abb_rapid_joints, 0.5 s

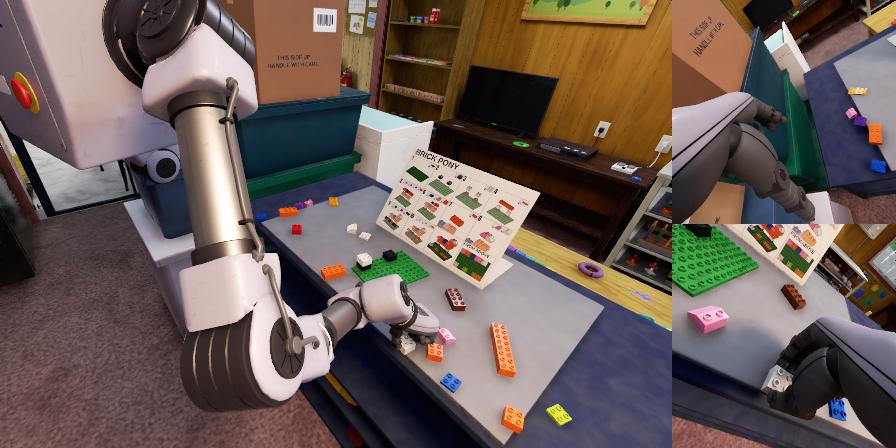R joints -38 36 102 -2 -34 56, 279 -484 33, 0 0 -100, 91 -40 0, 26, tips 15 24 124, 22 65 125, 5 65 124, -11 40 64, -27 38 57. L joints 20 2 131 2 -114 1, 470 275 352, 0 0 -100, -100 0 0, 96, tips 15 12 123, 26 -105 124, 5 -106 125, -16 -106 122, -40 -102 103. Torso joints 700. Base. Camera -233 -596 642, 72 45 -53, 56 -83 5
T_ROB_R: MoveAbsJ [-37.8,36.3,101.8,-2.1,-34.2,55.6], vmax, fine, tool0;
T_ROB_R: g_MoveTo 26.1;
T_ROB_R: Set_thumb [15.2,24.1,123.7];
T_ROB_R: Set_index [22.1,65.3,125.0];
T_ROB_R: Set_middle [5.0,65.1,124.4];
T_ROB_R: Set_ring [-11.4,40.1,63.7];
T_ROB_R: Set_little [-27.1,37.8,57.3];
T_ROB_L: MoveAbsJ [20.4,1.5,130.6,1.6,-114.1,1.1], vmax, fine, tool0;
T_ROB_L: g_MoveTo 96.0;
T_ROB_L: Set_thumb [15.0,12.0,123.1];
T_ROB_L: Set_index [25.9,-105.4,124.4];
T_ROB_L: Set_middle [5.0,-106.2,125.3];
T_ROB_L: Set_ring [-16.1,-106.3,121.7];
T_ROB_L: Set_little [-39.7,-102.0,103.2];
Set_torso [700.3];
Set_base [0.0,0.0,0.0];

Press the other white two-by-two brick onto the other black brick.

T_ROB_R: MoveAbsJ [-38.2,36.9,102.5,-2.1,-34.6,56.2], vmax, fine, tool0;
T_ROB_R: g_MoveTo 10.5;
T_ROB_R: Set_thumb [18.3,58.8,110.4];
T_ROB_R: Set_index [21.1,47.8,119.0];
T_ROB_R: Set_middle [5.0,48.1,117.4];
T_ROB_R: Set_ring [-11.4,40.2,59.4];
T_ROB_R: Set_little [-27.1,37.7,54.6];
